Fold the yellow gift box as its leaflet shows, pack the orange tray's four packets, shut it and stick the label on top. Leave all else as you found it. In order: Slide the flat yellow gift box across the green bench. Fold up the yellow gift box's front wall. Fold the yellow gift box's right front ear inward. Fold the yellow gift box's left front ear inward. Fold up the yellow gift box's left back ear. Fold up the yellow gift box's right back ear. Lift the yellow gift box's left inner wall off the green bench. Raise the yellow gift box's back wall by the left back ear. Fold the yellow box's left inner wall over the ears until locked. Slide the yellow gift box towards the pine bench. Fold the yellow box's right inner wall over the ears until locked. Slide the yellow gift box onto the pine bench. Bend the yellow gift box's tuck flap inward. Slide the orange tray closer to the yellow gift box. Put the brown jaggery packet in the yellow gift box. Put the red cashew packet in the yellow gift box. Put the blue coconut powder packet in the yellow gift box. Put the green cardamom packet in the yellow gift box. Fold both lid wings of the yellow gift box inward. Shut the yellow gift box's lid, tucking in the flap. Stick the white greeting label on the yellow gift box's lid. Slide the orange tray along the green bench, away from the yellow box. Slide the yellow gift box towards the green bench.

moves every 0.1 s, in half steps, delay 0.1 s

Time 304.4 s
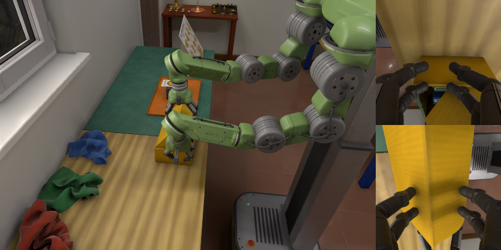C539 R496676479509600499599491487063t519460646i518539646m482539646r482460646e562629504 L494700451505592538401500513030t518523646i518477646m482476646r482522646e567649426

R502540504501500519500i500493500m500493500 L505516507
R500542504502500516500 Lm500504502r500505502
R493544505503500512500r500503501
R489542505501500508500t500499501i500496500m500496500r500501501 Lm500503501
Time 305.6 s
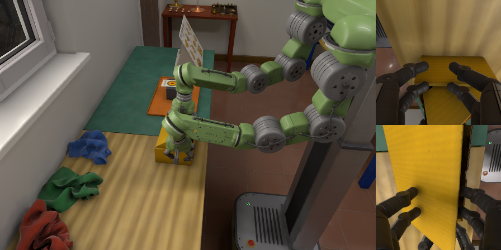C539 R494687479493600500599507487062t519462646i518539646m482539646r482462646e568642505 L494700451505592539401500513030t518523646i518477646m482477647r482523647e567649426

R497506503i500499500m500499500r500499500
R502518504500500506500m500499500 Lr500505501
R510530502502500514500i500500501m500500501r500501500
R518538501502500516500t500499500i500501500m500501500r500499500
R520540501502500510500t500498500i500501500m500501500r500499500
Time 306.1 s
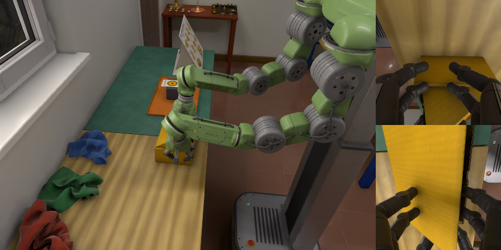C539 R495689479488599501598512487064t519461646i518541646m482541646r482461646e572645506 L494700451505592539401500513030t518523646i518477646m482476646r482522646e567650426

R516538502500500489500t500497500i500501499m500501499r500499500
R512532502497500467500t500497500i500501499m500501499r500499500
R503530503495500457500t500497500i500501500m500501500r500500501 Lm500502501
R499528503495500457500i500501500m500501500
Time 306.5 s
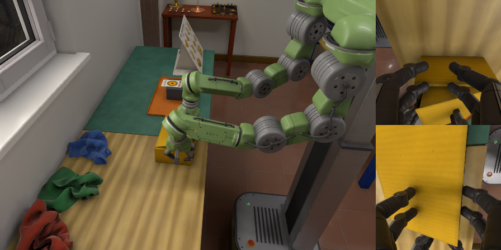C539 R499695478493600501599507487070t519457646i518543646m482543646r482456646e573647506 L494700451505592538401500513030t518523646i518477646m482477646r482523646e567650426

R499518503497500471500t500499500
R503512503498500486500
Lr500506502
Rt500500501r500502502
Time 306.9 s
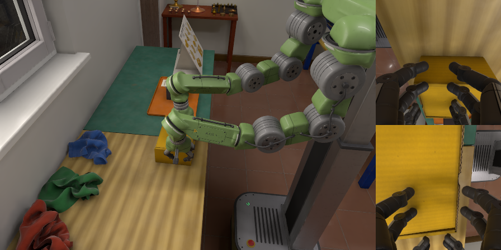C539 R499696478511599498599489487072t519456646i518544646m482544646r482456646e564640505 L494700451505592538401500513030t518523646i518477646m482477646r482522646e567650426

R503514503
R503492503 L500496500m500503502
R504462505t500501500 L499472492497500499500
R505444522499508498500r500501500 L495438472m500501500
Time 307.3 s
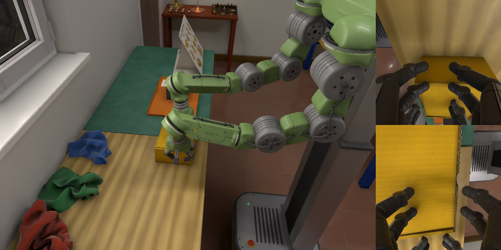C539 R499695479513599498598487487072t519456647i518544646m482544646r482457647e564640505 L494699451505592538401501513030t518523646i518477646m482478648r482526648e567649426

R511446543500516504500 L496414448t500501500i500498500m500497499r500499499
R520460570499526509500t500499500r500499499 L492418428506484498500t500506500i500494500m500492499r500502499
R520470591500536511500t500499500 L483436412514462492500
R520480600499540509500 L476450404519448488500r500502499
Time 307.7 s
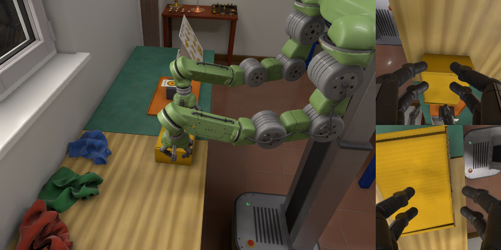C539 R501685490507600496596492473072t519456647i518544646m482544646r482457647e569636510 L491683439503591541400502505036t518526646i518474646m482475647r482528647e565641422

R516482602499540509500 L472458401523442486500
R515482600500540511500 L471460399524442484500
R516482602501540513500e536518535 L471458399527444480500
R518482601501540513500 L474456400528446480500
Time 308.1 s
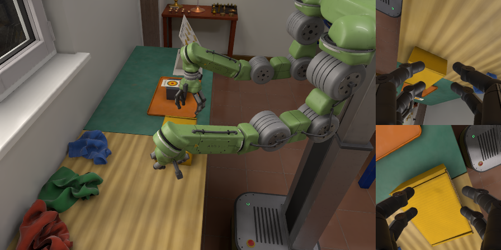C539 R504681511498600494584499445072t519456647i518544646m482544646r482456646e579638519 L485673417493583556408516465042t518529646i518471646m482471647r482529646e562634410

R520480600500540511500 L476458404528446480500e476472436
R520480600500538511500 L484472435518464486500
R519482603500540511500 L496490474507486495500
R517482603500540511500 L502496499
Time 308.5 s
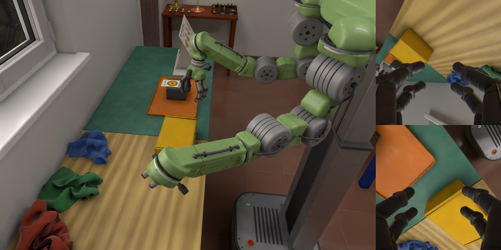C539 R507676533487599496564505423072t519456647i518544646m482544646r482456646e587641526 L480666400484574566426535443042t518529646i518471646m482471647r482529646e557627398

R519482603500540511500
R520480600501540513500
R518480596501538513500
R511488565501526508500
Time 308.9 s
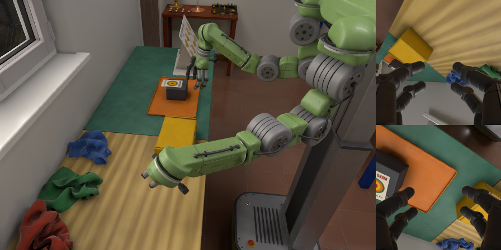C539 R510672555477597500538509408072t519456647i518544646m482544646r482456646e591642530 L480666401483574565426535442042t518529646i518471646m482471647r482529646e557627398

R506494526
hold
hold
hold
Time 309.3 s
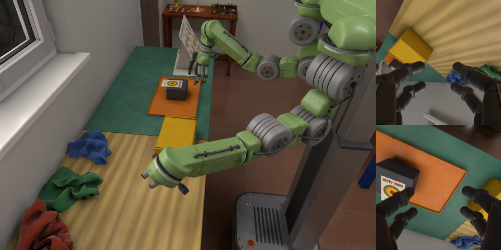C539 R511671561475597503530510405072t519456647i518544646m482544646r482456646e592642532 L480666401483574565426534442042t518529646i518471646m482471647r482529646e557627398

hold
hold
R504500500 L505500502
hold
hold
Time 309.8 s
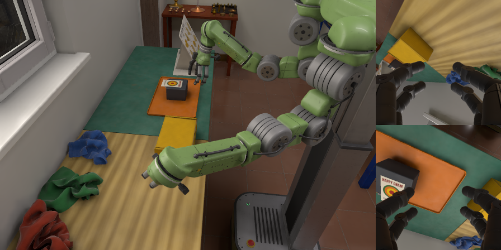C539 R512671561476597503530510405072t519456647i518544646m482544646r482456646e592642532 L480666401483574565426534442042t518529646i518471646m482471647r482529646e557627398

hold
B501499498
B503495491
B507489481
B511482469
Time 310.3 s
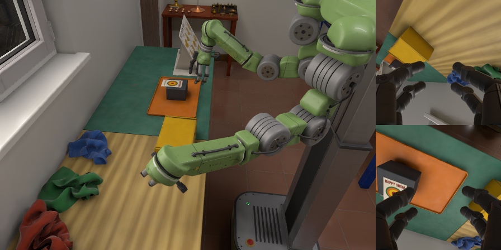C539 R513671563475597504528511405072t519456647i518544646m482544646r482456646e592642533 L478666404485574566425535444042t518529646i518471646m482471647r482529646e556627400

B515476458
B519470448
B521466440
B523462433
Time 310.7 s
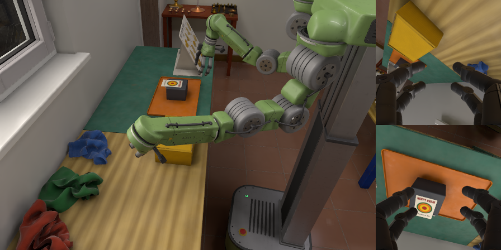C539 R521671591476597507515511402072t519456647i518544646m482544646r482456646e595642548 L465666438494574567418535454042t518529646i518471646m482471647r482529646e543627419

L504496500 B524459427
B526456423
B526455421
B526455422
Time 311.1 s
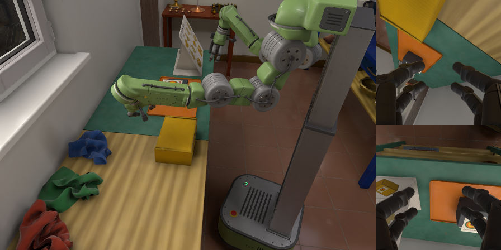C539 R542671631478597512493511401072t519456647i518544646m482544646r482456646e605642572 L454666494509574567410535474042t518529646i518471646m482471647r482529646e527627458

B525456424
B525458427
B523461432
B521466439
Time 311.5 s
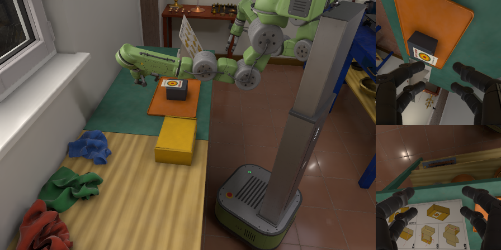C539 R572671668481597516471510405072t519456647i518544646m482544646r482456646e621642595 L456666554524574563406534495042t518529646i518471646m482471647r482529646e518627502

B518471447
B515476456
B511482467
B507488479
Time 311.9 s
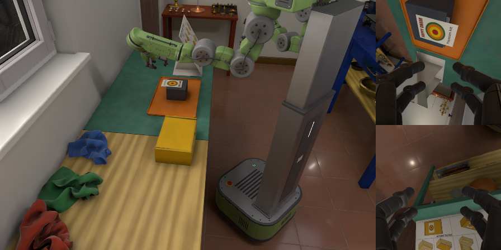C539 R597671687484597519457510410072t519456647i518544646m482544646r482456646e635642609 L465666592533574559406534509042t518529646i518471646m482471647r482529646e519627534

B504494490
hold
hold
hold
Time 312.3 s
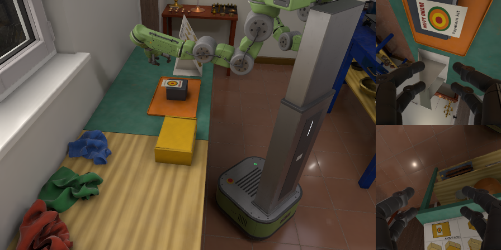C539 R602671690484597519454510412072t519456647i518544646m482544646r482456646e639642612 L467666599534574558407534511042t518529646i518471646m482471647r482529646e520627542

hold
Re494512510
hold
hold
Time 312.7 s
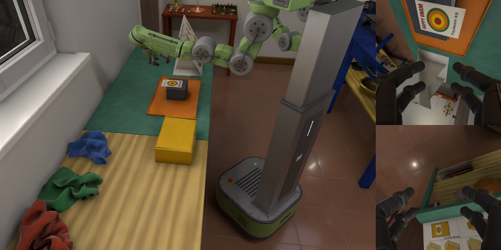C539 R601671690485597519455510412072t519456647i518544646m482544646r482456646e639643613 L467666598534574558407534511042t518529646i518471646m482471647r482529646e519627542

hold
hold
L490534498500500496500
L480570500498498488500
